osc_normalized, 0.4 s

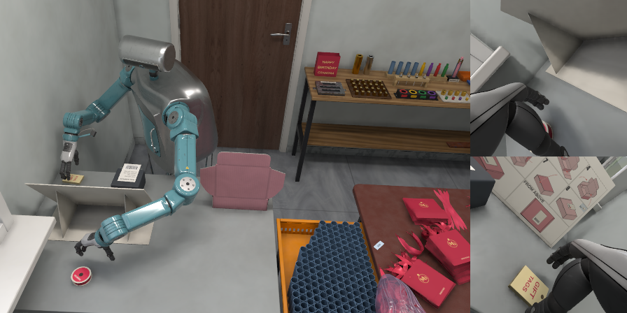R 509 -30 840, 7 -6 -100, 63 78 0, 83, tips 15 -3 124, 21 95 126, 4 96 125. L 548 467 844, 1 0 -100, -71 71 -1, 96, tips 15 11 124, 21 -104 125, 4 -104 126. Base. Camera 623 1420 2041, -43 -63 -64, -85 53 5

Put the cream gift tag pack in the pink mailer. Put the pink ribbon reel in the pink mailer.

[0.000, 0.000, 0.000, 0.000, 0.000, 0.000, -0.72, 0.000, 0.000, 0.000, 0.000, 0.000, 0.000, 0.000, 0.000, 0.000, 0.196, 0.075, 0.002, 0.195, -0.185, 0.002, -1.00, 0.000, 0.000, 0.000, 0.000, 0.000, 0.000, 0.000, 0.000, 0.000, 0.000, 0.000, 0.000]
